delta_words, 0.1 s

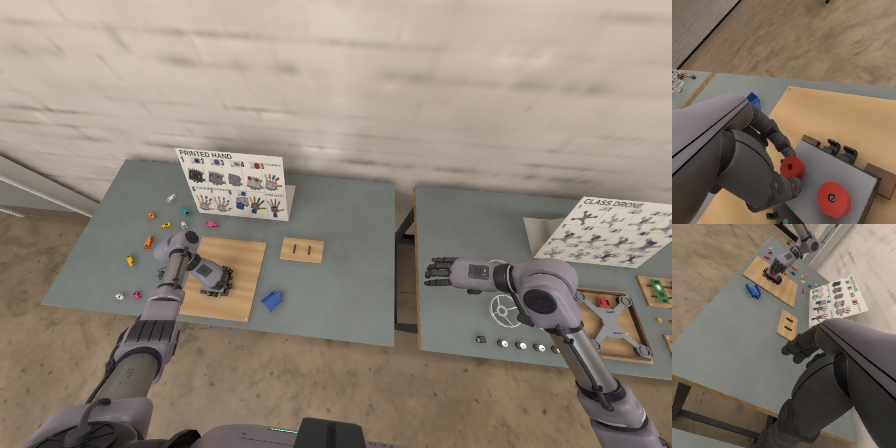R 318 645 88, 0 100 0, -96 0 28, 96, tips 15 -12 123, 26 105 124, 5 106 125, -16 106 122, -40 102 103. L -455 893 134, 1 100 1, -81 0 59, 9, tips 14 -28 124, 22 -61 126, 5 -44 64, -12 -42 56, -28 -40 51. Base. Camera 944, 0 92 39, 100 0 0

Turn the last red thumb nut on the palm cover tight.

R right 0 tipaway 0t500500500i500500500m500500500r500500500l500500500 L right 1 near 1 tipnear 1 cw 10 tipleft 1 close 9t500497500i500503499m500499500r500500500l500500500 B500500500
